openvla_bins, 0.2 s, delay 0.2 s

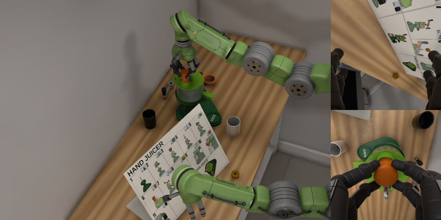R 81 -154 1866, 8 67 74, -90 -27 34, 16, tips 19 -16 146, 18 16 146, -18 16 146, -18 -16 146. L 87 300 1597, 9 36 93, -34 -87 36, 126, tips 18 74 147, 18 -74 147, -18 -74 147, -18 74 147. Base. Camera 1572, -8 -67 -74

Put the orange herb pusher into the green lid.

128 130 131 128 128 128 4 128 128 128 128 128 128 128 128 128 128 128 128 128 128 128 128 128 128 255 128 128 128 128 128 128 128 128 128 128 128 128 128 128 128
